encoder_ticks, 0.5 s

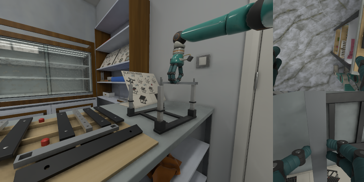R joints 86 111 -68 76 110 -93 -90, 394 -622 186, 5 4 -100, 20 98 4, 23, tips 0 -20 145, 12 20 146, -12 20 146. L joints 147 22 105 74 67 95 -155, 510 465 354, 26 0 -97, -1 -100 0, 126, tips 0 75 145, 12 -74 147, -12 -74 147. Torso joints 442. Base. Head -46 6. Camera 169 -66 185, 69 -71 -10, -72 -70 0
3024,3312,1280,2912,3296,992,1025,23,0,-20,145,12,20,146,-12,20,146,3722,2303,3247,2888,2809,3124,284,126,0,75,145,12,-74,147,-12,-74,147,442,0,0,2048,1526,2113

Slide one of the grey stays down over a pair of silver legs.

3027,3297,1284,2895,3289,970,1024,8,0,-7,141,12,10,143,-12,9,142,3722,2303,3247,2888,2809,3124,285,126,0,75,145,12,-74,147,-12,-74,147,442,0,0,2048,1526,2115
